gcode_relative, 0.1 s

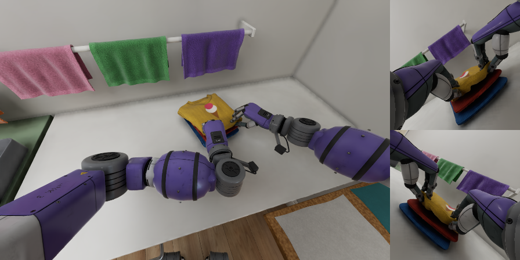R 548 -157 869, 41 49 -77, 50 58 64, 3, tips 15 32 124, 22 50 125, 3 49 127, -13 48 122. L 494 -64 870, 64 10 -76, -75 -12 -65, 1, tips 17 -36 125, 22 -52 126, 5 -52 127, -13 -48 122. Base. Head 0 52. Camera 167 0 1289, 62 0 -78, 0 -100 0

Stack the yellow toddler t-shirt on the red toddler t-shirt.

T1 G91 G1 X-0.1 Y-0.3 Z0.5 A0.0 B0.0 C0.0 S0.0
T1 M100 (thumb) -2.0 -12.5 6.5
T1 M100 (index) 1.6 14.0 6.5
T1 M100 (middle) -0.8 11.7 3.7
T1 M100 (ring) -0.6 7.9 0.7
T2 G91 G1 X-0.2 Y-0.3 Z0.7 A0.0 B0.0 C0.0 S0.0
T2 M100 (thumb) -2.0 14.5 8.0
T2 M100 (index) 1.7 -14.1 6.5
T2 M100 (middle) -0.6 -10.8 3.1
T2 M100 (ring) -0.6 -5.7 0.6
